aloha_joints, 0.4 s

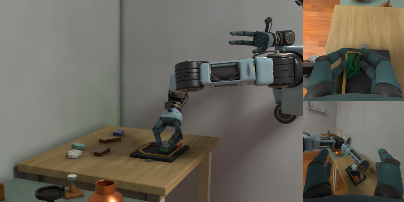R joints 33 -13 -11 143 60 -98 73, 334 32 427, 22 97 -7, 95 -20 23, 112, tips 19 -66 131, 19 66 131, -19 66 131, -19 -66 131. L joints 84 42 -103 88 -106 112 72, 450 340 62, -28 59 -76, 90 43 0, 28, tips 19 23 132, 19 -22 131, -19 -22 131, -19 22 131. Torso joints 711. Base. Camera -593 1441 464, 70 -69 -16, -70 -71 1
[1.473, 0.739, -1.801, 1.535, -1.856, 1.950, 1.251, 0.25, 0.019, 0.023, 0.132, 0.019, -0.022, 0.131, -0.019, -0.022, 0.131, -0.019, 0.022, 0.131, 0.578, -0.230, -0.186, 2.501, 1.055, -1.703, 1.270, 1.00, 0.019, -0.066, 0.131, 0.019, 0.066, 0.131, -0.019, 0.066, 0.131, -0.019, -0.066, 0.131, 0.711, 0.000, 0.000, 0.000]

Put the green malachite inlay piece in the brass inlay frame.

[1.502, 0.720, -1.885, 1.519, -1.821, 1.886, 1.267, 0.26, 0.019, 0.023, 0.131, 0.019, -0.022, 0.131, -0.019, -0.010, 0.127, -0.019, 0.010, 0.127, 0.587, -0.230, -0.185, 2.498, 1.056, -1.705, 1.276, 1.00, 0.019, -0.066, 0.131, 0.019, 0.066, 0.131, -0.019, 0.066, 0.131, -0.019, -0.066, 0.131, 0.709, 0.000, 0.000, 0.000]
